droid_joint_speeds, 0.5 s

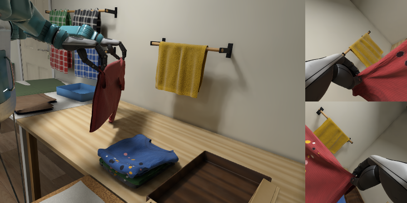R joints 112 22 -103 124 31 -88 104, 514 -22 347, 50 5 -87, 86 8 50, 0, tips 16 43 122, 21 57 125, 4 57 124. L joints 94 82 -85 118 34 -48 65, 563 395 347, 50 5 -87, -86 -9 -50, 0, tips 16 -41 123, 21 -55 124, 5 -55 124. Torso joints 316. Base. Camera 641 -785 462, 9 95 -28, 99 -7 8

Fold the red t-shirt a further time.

[0.06, 0.34, 0.01, -0.02, -0.13, 0.42, -0.24, 1.00, 0.000, 0.000, 0.000, 0.000, 0.000, 0.000, 0.000, 0.000, 0.000, 0.04, -0.17, 0.09, 0.17, -0.22, -0.44, 0.27, 1.00, 0.000, 0.000, 0.000, 0.000, 0.000, 0.000, 0.000, 0.000, 0.000, 0.000, 0.000, 0.000, 0.000]
